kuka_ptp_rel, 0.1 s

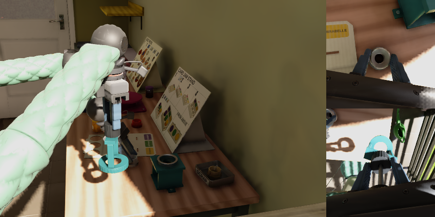R joints 106 73 -77 116 -73 113 -143, 598 -443 280, 0 0 -100, 17 -98 0, 42. L joints 94 15 -96 108 -119 67 66, 718 -223 30, 46 -32 -83, -58 -82 0, 41. Torso joints 477. Camera 407 -1232 637, 37 86 -37, 92 -38 3

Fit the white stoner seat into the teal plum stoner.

R: GRIP(31.8)
L: PTP_REL {A1 0.08, A2 0.05, A3 0.08, A4 0.08, A5 0.10, A6 0.07, A7 -0.01}
L: GRIP(33.4)
